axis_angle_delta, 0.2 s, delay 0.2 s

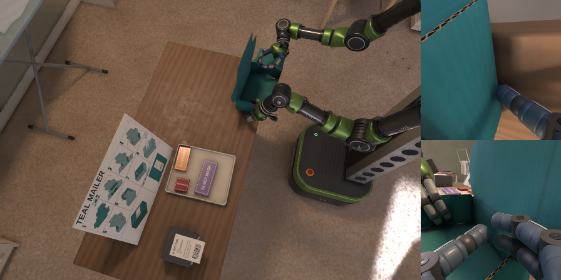R 606 -92 85, 52 85 3, 84 -52 16, 3, tips 0 -10 145, 12 9 147, -12 10 147. L 606 127 24, 35 -38 -85, 28 91 -29, 21, tips 0 13 145, 12 -26 147, -12 -23 147. Base. Camera 602 766 1197, 11 -36 -93, -96 -27 -1

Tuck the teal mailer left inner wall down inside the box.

right position: 0.1 0.0 -0.1; rotation: -0.20 -0.93 -0.32 0.3; gripper: 0.3; thumb: 0.0 0.0 0.0; index: 0.0 0.0 0.0; middle: 0.0 0.0 0.0
left position: 0.4 0.1 0.3; rotation: -0.99 0.16 0.01 4.8; gripper: 1.3; thumb: 0.0 -0.7 0.1; index: 0.0 0.0 0.0; middle: 0.0 0.1 0.0
base: 0.0 0.0 0.0
